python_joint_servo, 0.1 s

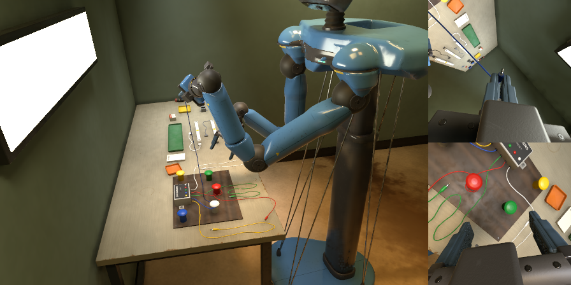R joints 4 -9 141 0 -107 -57, 418 -241 947, 43 -3 -90, 71 -60 36, 94. L joints -10 51 110 55 -105 105, 583 -56 1317, 28 -86 -43, 63 -17 76, 7. Torso joints 662. Base. Camera 695 1098 1706, -16 -87 -46, -97 22 -7
right.servo_j([0.074, -0.150, 2.462, -0.003, -1.864, -0.990])
right.gripper.move(0.094)
left.servo_j([-0.179, 0.888, 1.913, 0.965, -1.830, 1.838])
left.gripper.move(0.007)
torso.move(0.662)
base.move(0.000, 0.000, 0.000)

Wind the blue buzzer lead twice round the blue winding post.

right.servo_j([0.073, -0.150, 2.462, -0.003, -1.864, -0.989])
left.servo_j([-0.259, 0.874, 2.022, 0.926, -1.818, 1.939])
left.gripper.move(0.000)
